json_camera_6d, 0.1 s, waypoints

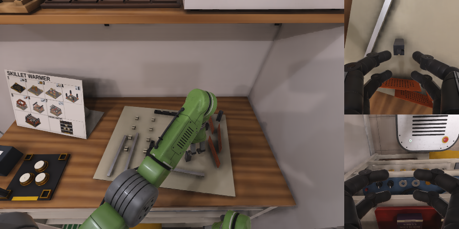R 190 497 664, 0 66 75, -100 0 0, 34, tips 19 -25 130, 18 25 131, -18 25 131, -18 -25 130. L 84 131 678, -1 65 76, -27 -73 63, 32, tips 18 24 147, 18 -24 146, -18 -24 147, -18 24 146. Base. Head 0 49. Camera 1595, 0 -66 -75
{"right": {"position": [0.190, 0.497, 0.664], "rotation": [0.002, 0.755, -0.656, -1.000, 0.003, 0.001], "gripper": 0.034, "thumb": [0.019, -0.025, 0.130], "index": [0.018, 0.025, 0.131], "middle": [-0.018, 0.025, 0.131], "ring": [-0.018, -0.025, 0.130]}, "left": {"position": [0.084, 0.131, 0.678], "rotation": [-0.962, 0.200, -0.184, -0.272, -0.730, 0.627], "gripper": 0.032, "thumb": [0.018, 0.024, 0.147], "index": [0.018, -0.024, 0.146], "middle": [-0.018, -0.024, 0.147], "ring": [-0.018, 0.024, 0.146]}, "base": [0.000, 0.000, 0.000], "head": [-0.001, 0.851]}

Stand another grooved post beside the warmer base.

{"right": {"position": [0.189, 0.497, 0.664], "rotation": [0.002, 0.756, -0.654, -1.000, 0.003, 0.001], "gripper": 0.034, "thumb": [0.019, -0.025, 0.130], "index": [0.018, 0.025, 0.130], "middle": [-0.018, 0.025, 0.131], "ring": [-0.018, -0.025, 0.130]}, "left": {"position": [0.087, 0.137, 0.679], "rotation": [-0.967, 0.187, -0.174, -0.255, -0.732, 0.632], "gripper": 0.032, "thumb": [0.018, 0.024, 0.146], "index": [0.018, -0.024, 0.146], "middle": [-0.018, -0.023, 0.147], "ring": [-0.018, 0.023, 0.146]}, "base": [0.000, -0.001, 0.000], "head": [-0.003, 0.851]}
